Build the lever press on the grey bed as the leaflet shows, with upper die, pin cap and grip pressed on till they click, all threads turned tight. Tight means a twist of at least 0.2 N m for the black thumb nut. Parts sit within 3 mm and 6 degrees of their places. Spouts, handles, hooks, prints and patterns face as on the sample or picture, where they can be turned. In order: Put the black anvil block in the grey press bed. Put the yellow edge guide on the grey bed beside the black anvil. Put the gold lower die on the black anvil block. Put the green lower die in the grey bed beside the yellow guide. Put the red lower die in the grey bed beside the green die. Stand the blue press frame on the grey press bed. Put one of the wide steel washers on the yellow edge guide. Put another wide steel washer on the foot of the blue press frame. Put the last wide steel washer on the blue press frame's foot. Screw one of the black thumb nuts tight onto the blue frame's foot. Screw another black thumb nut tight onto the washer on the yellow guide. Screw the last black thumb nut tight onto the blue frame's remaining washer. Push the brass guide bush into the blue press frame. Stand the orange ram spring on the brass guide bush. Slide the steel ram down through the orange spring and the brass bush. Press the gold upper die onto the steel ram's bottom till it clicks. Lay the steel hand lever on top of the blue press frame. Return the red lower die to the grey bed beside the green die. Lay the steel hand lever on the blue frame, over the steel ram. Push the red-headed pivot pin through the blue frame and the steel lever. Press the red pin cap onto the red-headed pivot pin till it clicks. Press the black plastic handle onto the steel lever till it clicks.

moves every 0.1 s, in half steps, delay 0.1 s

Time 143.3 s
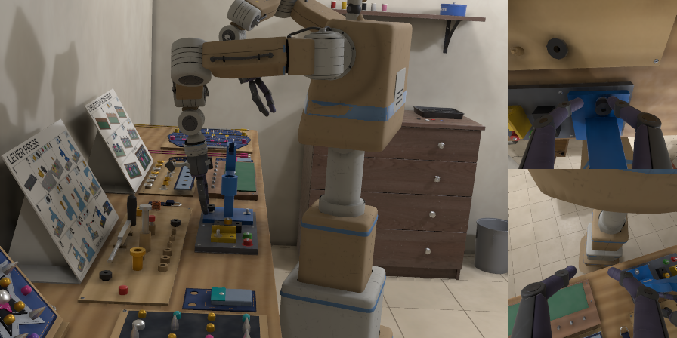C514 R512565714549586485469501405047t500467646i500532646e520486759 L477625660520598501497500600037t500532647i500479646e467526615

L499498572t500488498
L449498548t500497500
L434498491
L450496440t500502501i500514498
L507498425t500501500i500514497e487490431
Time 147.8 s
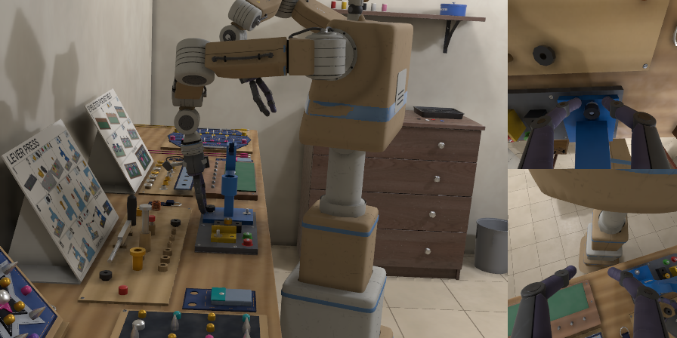C514 R512565714549586485469501405047t500467646i500532646e520486759 L471625661521598500497500600030t500523646i500477647e467525618

L567496508i500501500e502508499
L548498536t500494499e505512539
L497498545t500495499e509504547
L448498528
L438496493t500499500
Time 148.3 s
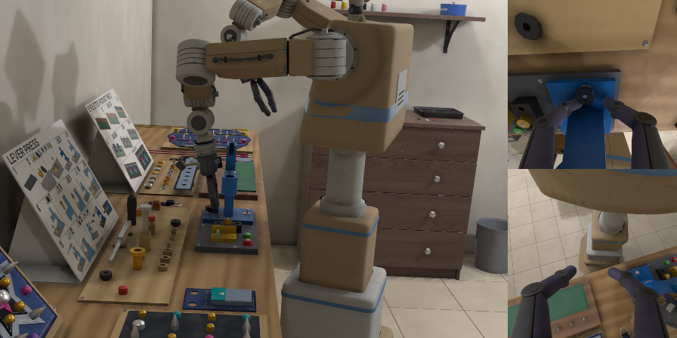C514 R513565714549586485469501405047t500467646i500532646e520486759 L476625667522598500497501600036t500523646i500470648e468526623

L455498462t500501500
L507500454t500501500i500507498
L557498473i500502499
L569496507
L551498536t500495499
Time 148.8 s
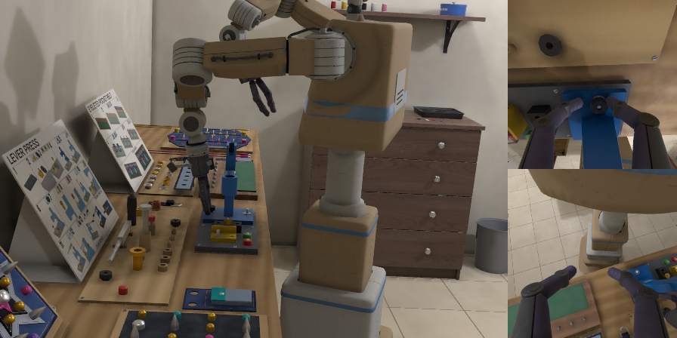C514 R512565713549586485469501405047t500467646i500532646e520486759 L478626662520598501497500600033t500527646i500478646e467526617

L497496545500486500500t500495499
L448496528499458498500t500498500
L442498500500436500500
L469498489501424502500i500507499
L509498485501424502500t500501500i500512498
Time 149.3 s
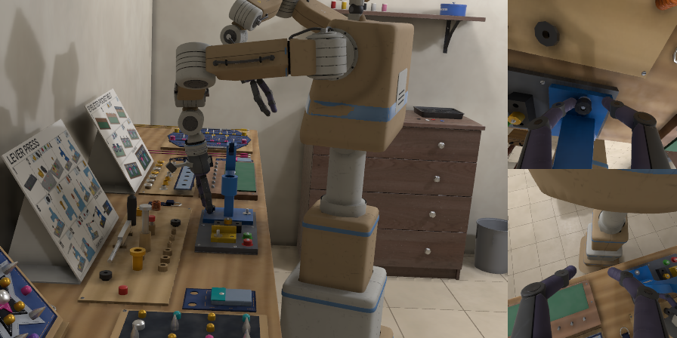C514 R512565713549586485469501405047t500467646i500532646e520486758 L471626666519598508460501592037t500523646i500469648e467529616

L526496485501422502500i500512498
L527496489503438500500i500511498
L516496495500468500500i500509498
L504498499500490500500
L501498502
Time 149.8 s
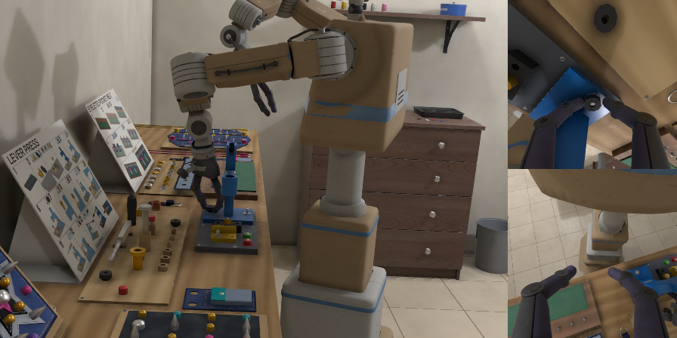C514 R512565713549586485469501405047t500467646i500532646e520486759 L475625664514598515426500568027t500524646i500480646e467532606

Li500502500
hold
Li500501500
hold
Li500501500
Li500501500
Li500500501
Li500499500
hold
L502498499
Li500499500
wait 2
Lt500495500i500505500
hold
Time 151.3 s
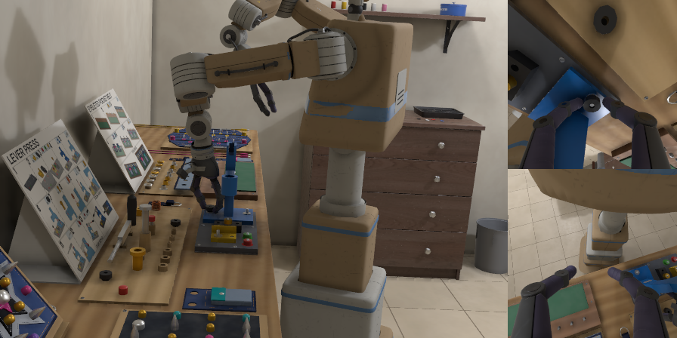C514 R512565713549586485469501405047t500467646i500532646e520486759 L475626664514598515426500567029t500524646i500478647e468532605

Li500505500
Lt500499500i500502499
Lt500485494i500523490
Lt500471485i500542475
Lt500462476i500551461
hold
L503496500500508500500i500550461
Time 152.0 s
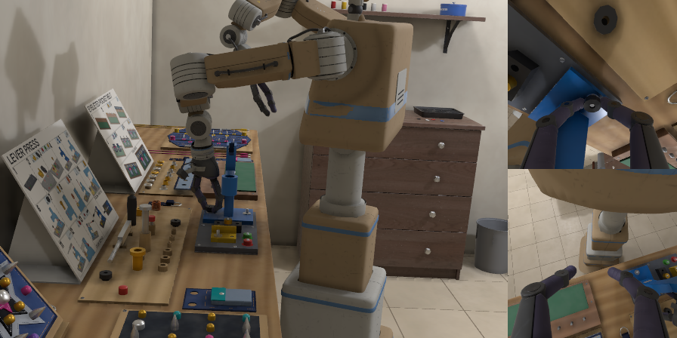C514 R512565713549586485469501405047t500467646i500532646e520486759 L475626663514598515426500568019t500518645i500482646e468532605

L503496500500524500500t500464478
L503494500500536500500
L503494500500540500500
L503496500498540501500
L503496500500540503500e496480531
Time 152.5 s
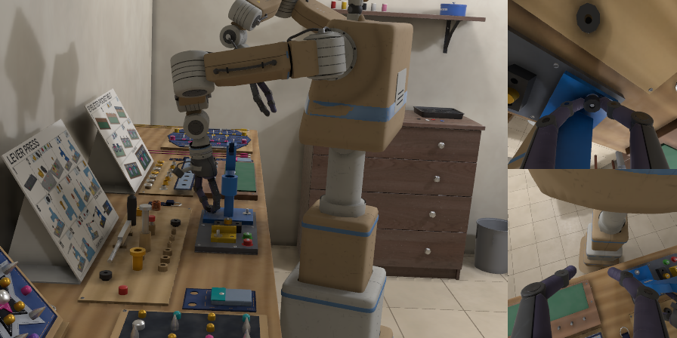C514 R512565714549586485469501405047t500467646i500532646e520486759 L475626664518598511445500584018t500517645i500483646e467531610

L503494500501542502500
L503494500500542500500
L503496500500544500500
L503496500500542500500
L503496500500536500500
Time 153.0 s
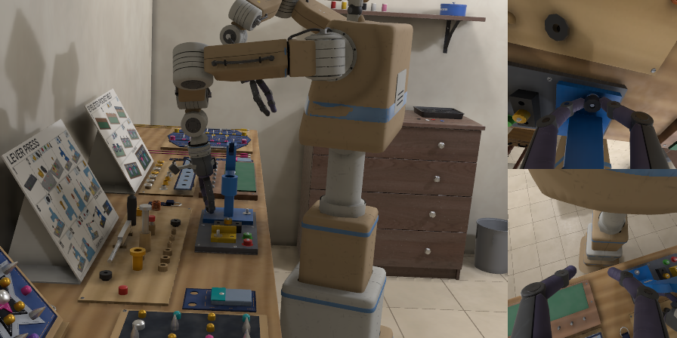C514 R512565714549586485469501405047t500467646i500532646e520486759 L475626664520598504479500598018t500517645i500483646e467527616

L503496500500526500500
L503496500500520500500
L503496500501516502500
L503496500501516502500
L503496500500516500500
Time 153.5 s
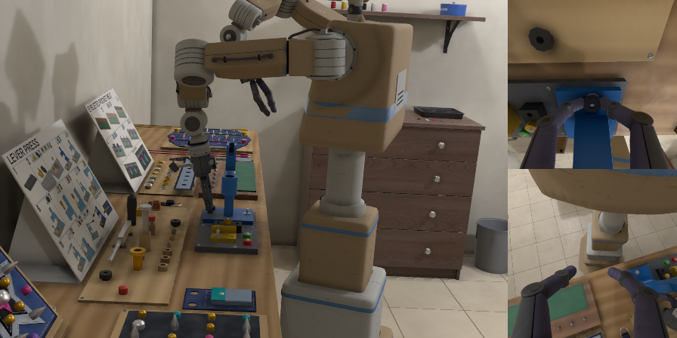C514 R512565714549586485469501405047t500467646i500532646e520486759 L475626664521598501496500600018t500517645i500482646e467526619

L503496500500516500500
L503496500500516500500
L503496500500516500500
L502496499500516500500
L502496499501518502500
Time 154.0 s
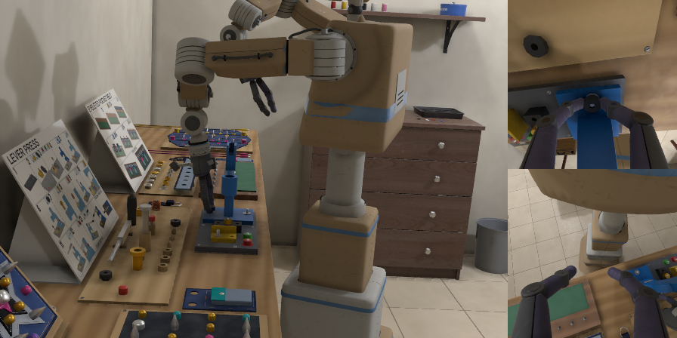C514 R512565714549586485469501405047t500467646i500532646e520486759 L475626664521598498507500600018t500517645i500482646e467525622

L503496500501518502500
L503498500500500500500
hold
hold
hold
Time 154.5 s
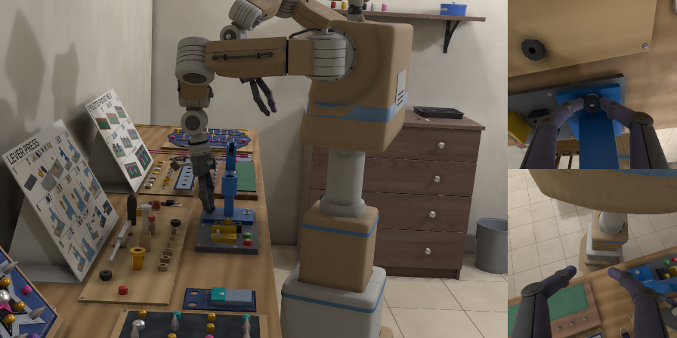C514 R512565714549586485469501405047t500467646i500532646e520486759 L475626664521598497511500599018t500517645i500482646e467525622

hold
L502496499500508500500
L503494498501514502500
L503494498501518502500
L503494498500520500500
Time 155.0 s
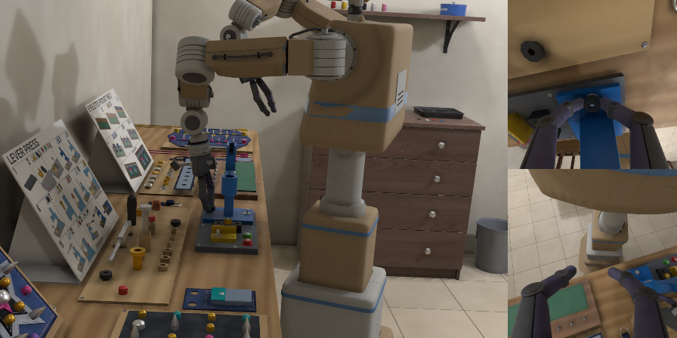C514 R512565714549586485469501405047t500467646i500532646e520486759 L475626664521598497515500599018t500517645i500482646e468525623

L502494499500520500500
L502494499500520500500
L503494498500516500500
L504498499500494500500
hold
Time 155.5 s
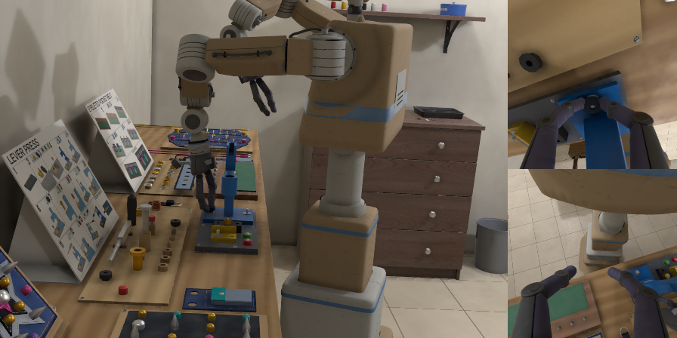C514 R512565714549586485469501405047t500467646i500532646e520486759 L474626664520598494529500596017t500517645i500483645e468524625

hold
Li500549463
hold
L503496500500500500500
hold
hold
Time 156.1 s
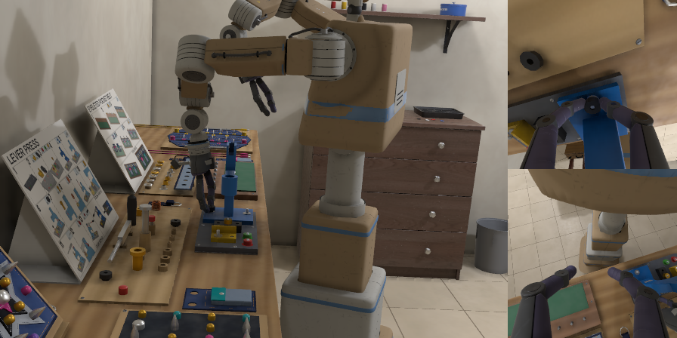C514 R512565714549586485469501405047t500467646i500532646e520486759 L474626664519598495525500597017t500517645i500484645e468524625

hold
L503498500500500500500
hold
hold
hold
Lt500474486i500538477
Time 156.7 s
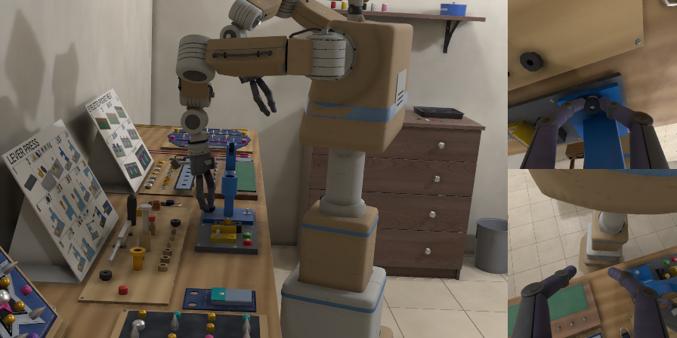C514 R512565714549586485469501405047t500467646i500532646e520486759 L474626664519598495525500597018t500518645i500483645e468524625

Lt500492497i500513496
Lt500501500i500499500
Lt500503500i500497500
Lt500504500i500496500
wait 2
L502496499i500498500
Lt500502500i500498500
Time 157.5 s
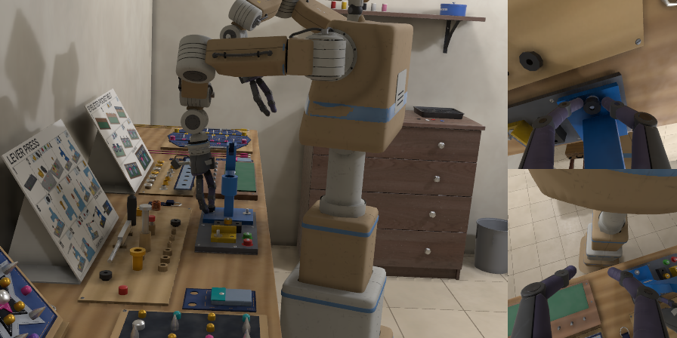C514 R512565714549586485469501405047t500467646i500532646e520486759 L474626664519598495525500597028t500522645i500478646e468524625

Lt500502501i500497501
Lt500502501
Lt500502501
hold
L504498499500492500500
L508498497500460497500
L511496494500430497500
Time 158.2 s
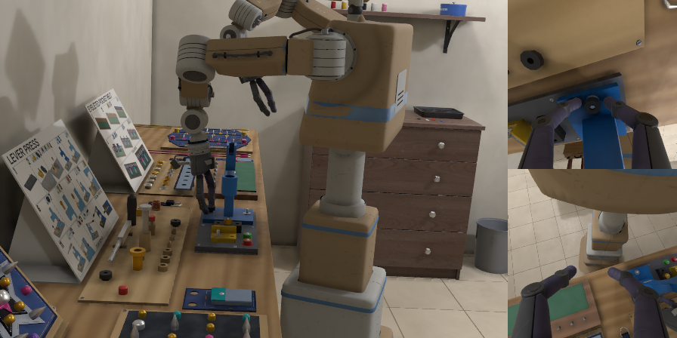C514 R512565714549586485469501405047t500467646i500532646e520486759 L474626664520598497514500599033t500525646i500476647e467525623

L511496494499414498500
L506496495500410500500
L505496496500410500500
L505498496502418499500
L504498499502450499500
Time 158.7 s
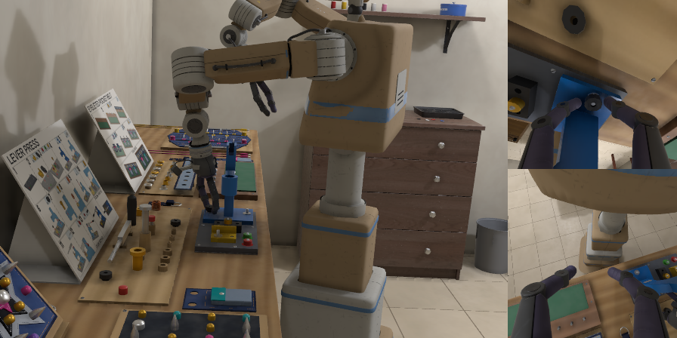C514 R512565713549586485469501405047t500467646i500532646e520486759 L475625663517598512442500582033t500525646i500475647e467531608

hold
hold
hold
L503498500498500501500
L501498502497500502500
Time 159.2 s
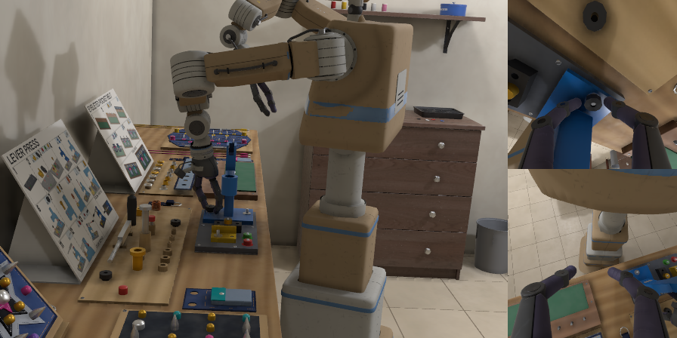C514 R512565713549586485469501405047t500467646i500532646e520486759 L475626663516598514435500576033t500525646i500475647e467531606

hold
hold
hold
L503496500t500489500i500505500
hold
Lt500495500i500505500
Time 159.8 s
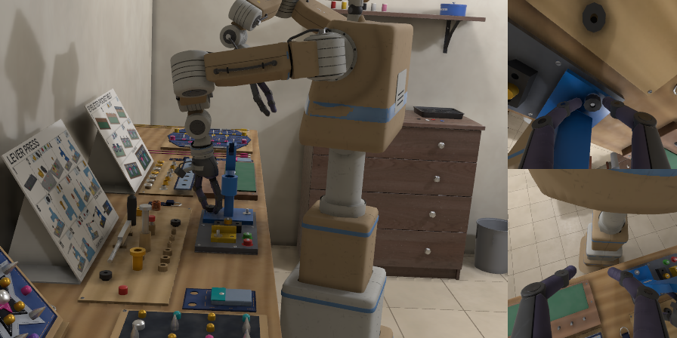C514 R512565713549586485469501405047t500467646i500532646e520486759 L475625664516598513435500576025t500519647i500478647e467531607

Lt500501500i500506500
Lt500491497i500511497
Lt500475489i500531485
Lt500463478i500545469
Lt500463477i500546468
L503496500500504500500t500465480i500544471
L503496500500512500500t500466481
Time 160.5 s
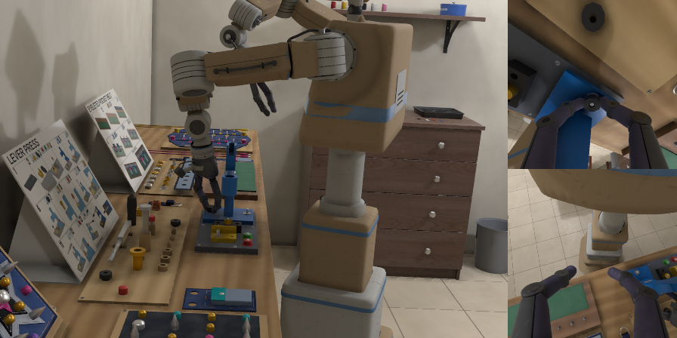C514 R512565714549586485469501405047t500467646i500532646e520486759 L475626664516598513436500577019t500517646i500482646e467531608

L504496499500518500500
L503496500500520500500
L503496500500522500500
L503496500500522500500
L503496500500522500500
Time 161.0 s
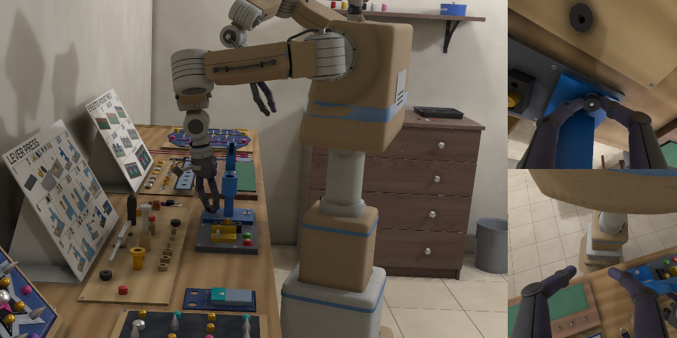C514 R512565714549586485469501405047t500467646i500532646e520486759 L475626664518598510448500586019t500517646i500482646e467530610

L504496499500522500500
L504496499498520501500
L504496499498514501500
L503496498500512500500
L503496498500510500500
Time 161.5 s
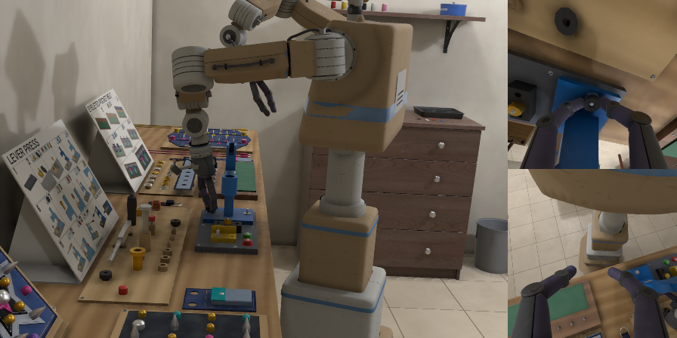C514 R512565714549586485469501405047t500467646i500532646e520486759 L475626664519598507461501592019t500517646i500482646e467529613

L503496498500510500500
L504496499500510500500
L504496499500510500500
L504496499500510500500
L504496499500510500500
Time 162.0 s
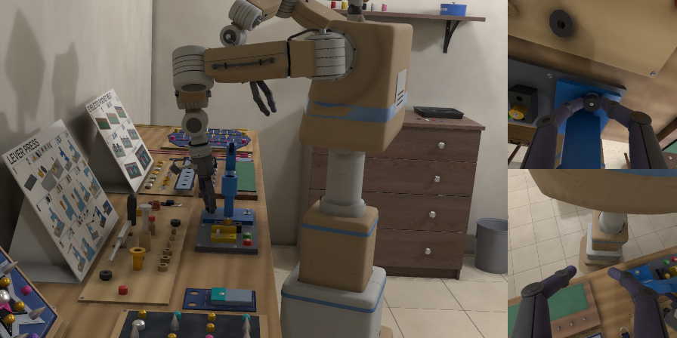C514 R512565714549586485469501405047t500467646i500532646e520486759 L475626664520598507466500594019t500517646i500482646e467529614

L503496500500500500500
hold
hold
hold
hold
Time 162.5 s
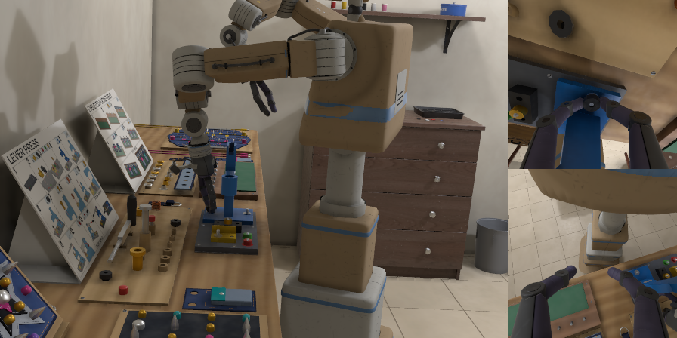C514 R512565713549586485469501405047t500467646i500532646e520486759 L475626664520598507466501594019t500517646i500481647e467529613

Lt500469483i500543473
Lt500484493i500523490
Lt500501500i500500501
Lt500502500i500498500
Lt500504500i500496500
Lt500506500i500495499
Lt500506500i500495499
Lt500504500i500498500
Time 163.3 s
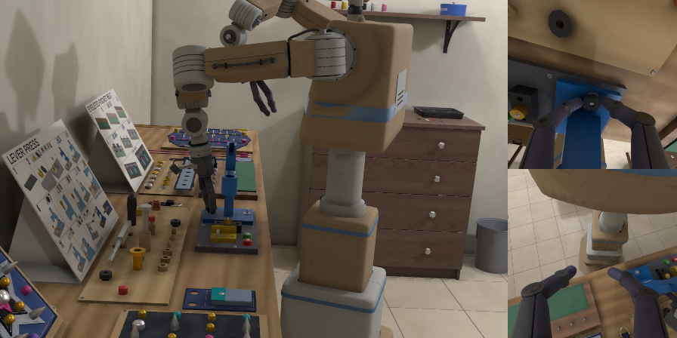C514 R512565713549586485469501405047t500467646i500532646e520486759 L475625664520598506467501594030t500523646i500476647e467529614

Lt500501500
L503488500
L503474500
L498462497500498503500
L490458490497492505500
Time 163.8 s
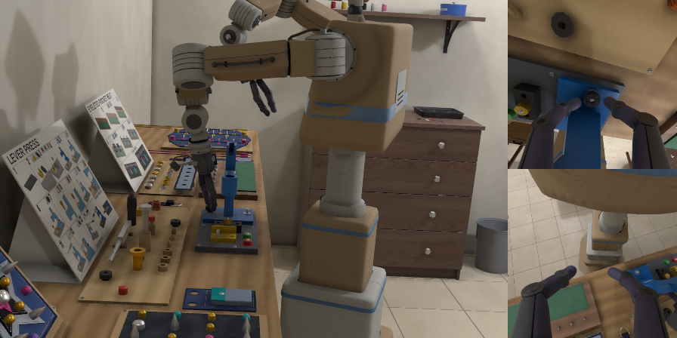C514 R512565714549586485469501405047t500467646i500532646e520486759 L475621664519598507466500594034t500525646i500475647e467527613

L474464477493486508500
L453478463493478511500
L438496450491472515500
L430510443489468519500
L438518450491472517500
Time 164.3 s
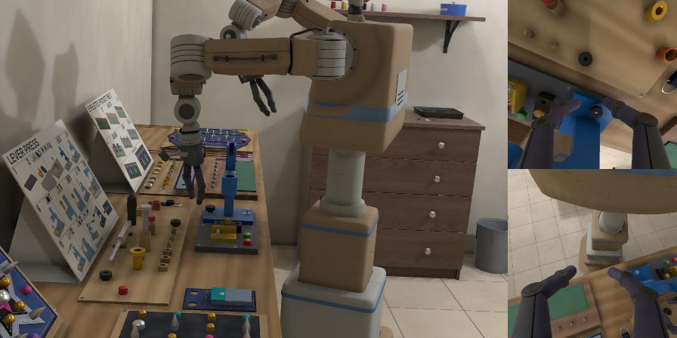C514 R512565713549586485469501405047t500467646i500532646e520486759 L462618654508600503448502586034t500525646i500475647e466523606

L451522460493478513500
L473522475496486508500
L489520489498492507500
L498512497
L501506502
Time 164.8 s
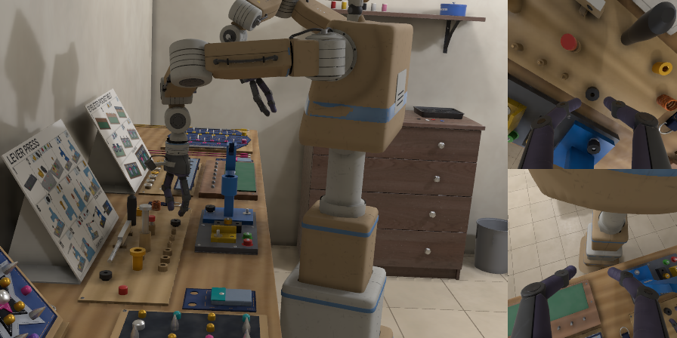C514 R512565713549586485469501405047t500467646i500532646e520486759 L454624648500600500438500579034t500525646i500475647e467526604

hold
hold
hold
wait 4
L502514499
L503532498
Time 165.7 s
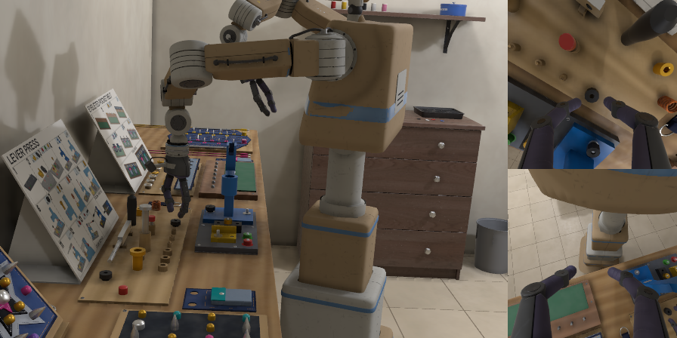C514 R512565713549586485469501405047t500467646i500532646e520486759 L454625648500600500438500579034t500525646i500475647e467527604

L504534499
L503526500
hold
L503502500
hold
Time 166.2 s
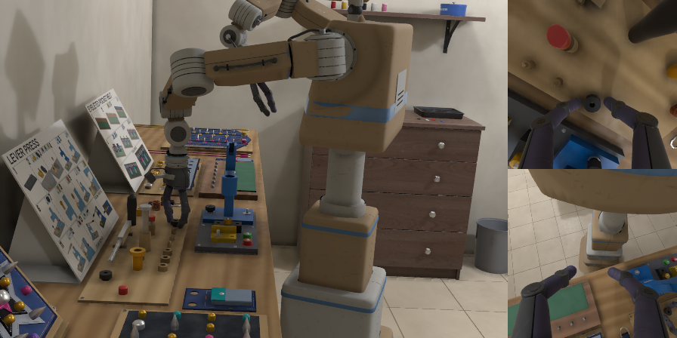C514 R512565713549586485469501405047t500467646i500532646e520486759 L454631648500600500438500579034t500525646i500475647e467530606

hold
Lt500489500i500511500
Lt500496499i500506498
Lt500490497i500515495
Lt500486494i500523490
L504488499501498502500t500483494i500523491
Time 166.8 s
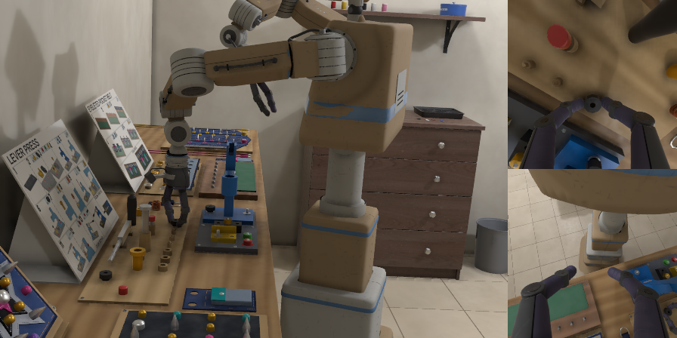C514 R512565713549586485469501405047t500467646i500532646e520486759 L454631648500600500438500579022t500520645i500482645e467530606

L508470497501494502500t500484494i500521492
L522452483500480500500t500490496i500514495
L543442461500462500500t500494498i500508498
L563442440500444500500i500510497e509470427
L577450424499430498500t500491497i500512496
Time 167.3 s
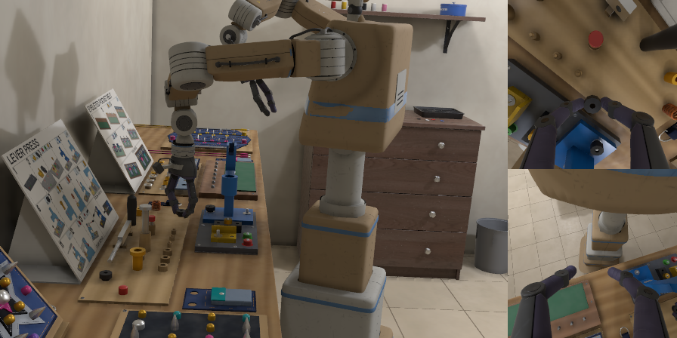C514 R512565713549586485469501405047t500467646i500532646e520486759 L461621640499600501421499561022t500520645i500481646e468525594

L584462419499424498500t500490496i500516494
L582472420499424498500t500488495i500518493e525478425
L577482427499434498500t500487495i500520492e526482439
L567496440499448498500t500485495i500522491
L546506458499466498500
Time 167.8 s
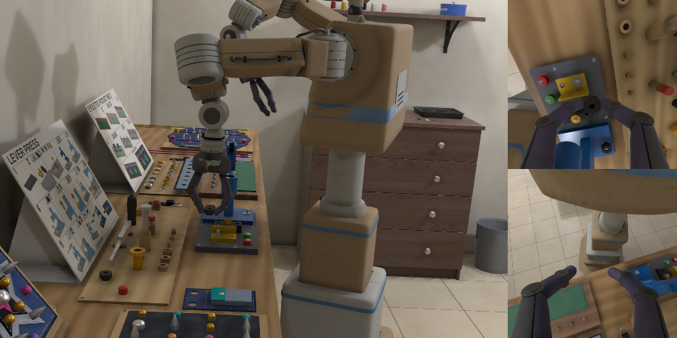C514 R512565713549586485469501405047t500467646i500532646e520486759 L479615623499600500401499511021t500519645i500481646e473521578

L527514476499480498500t500488496i500519493
L513514490499490498500t500493497i500512496
L506510498499496498500t500494498i500510497
hold
hold
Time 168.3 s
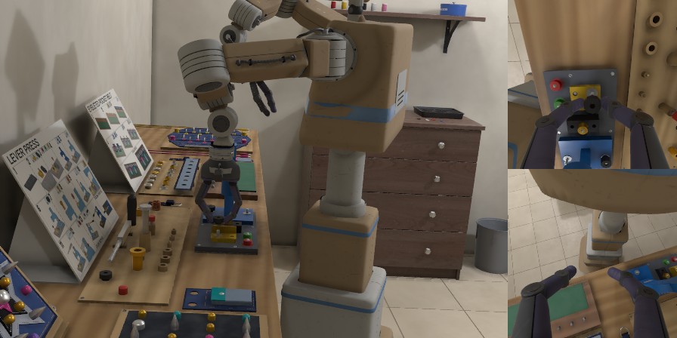C514 R512565713549586485469501405047t500467646i500532646e520486759 L483618618500600499400500497022t500519646i500481646e476524573

Li500510497
hold
hold
hold
hold
L502496503
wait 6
L503500500
L504504499
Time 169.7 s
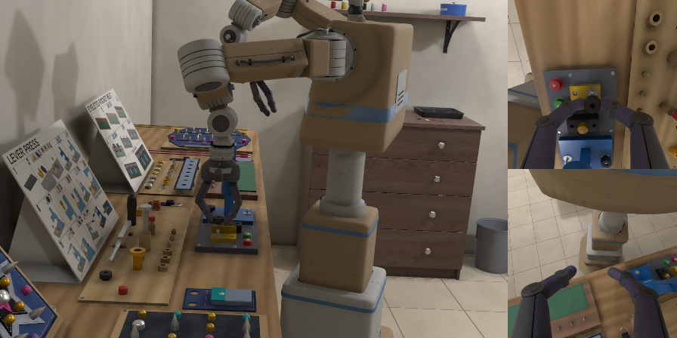C514 R512565713549586485469501405047t500467646i500532646e520486759 L483618618500600500400500497022t500519646i500481646e476524573

L504506499
L504506499
L504508499
L503508500
L503508500
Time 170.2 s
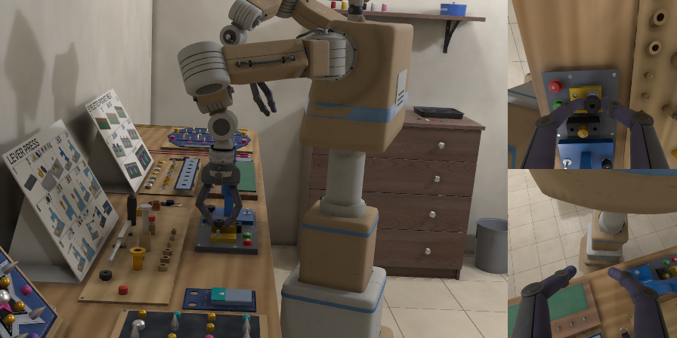C514 R512565713549586485469501405047t500467646i500532646e520486759 L484621618500600499400500497022t500519646i500481646e476525573

L503508500
L503508500
L503508500
L501506502
L501504502
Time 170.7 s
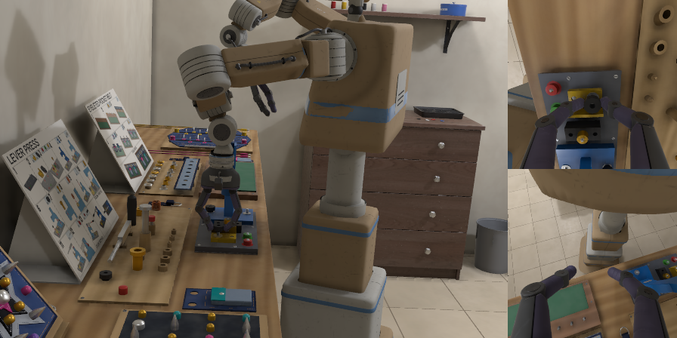C514 R512565713549586485469501405047t500467646i500532646e520486759 L484623618500600499400500497022t500519646i500481646e476527573

L504502502
L504500502
hold
hold
L502496506t500497499i500505499
L499496511t500499500i500501500
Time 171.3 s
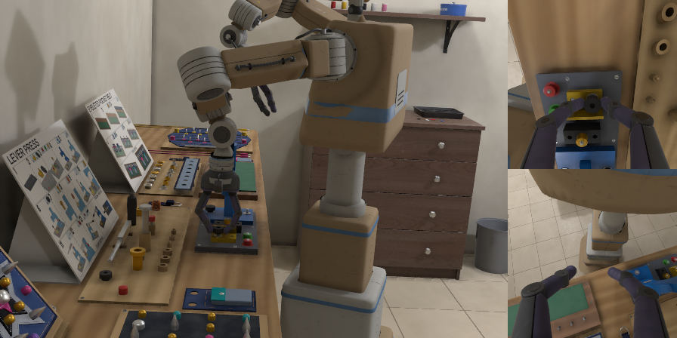C514 R512565713549586485469501405047t500467646i500532646e520486759 L483624618500600499400500497022t500520646i500481646e476528573

L480496516t500502500i500498500
L462496517t500502500i500498500
L466498486501500502500i500501499
L490498455
L537498453i500515497
